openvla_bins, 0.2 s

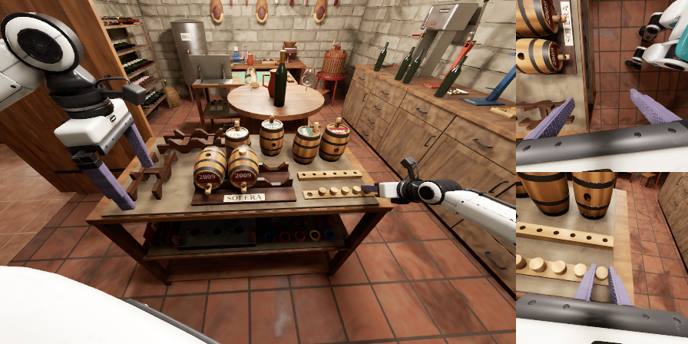R 445 63 690, -4 5 100, 100 -4 4, 27. L -281 21 402, 0 74 67, 18 66 -73, 128. Base. Head 20 42. Camera 556, 0 -74 -67

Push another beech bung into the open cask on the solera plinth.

128 127 128 128 128 128 1 128 128 128 128 128 128 255 128 128 128 128 128
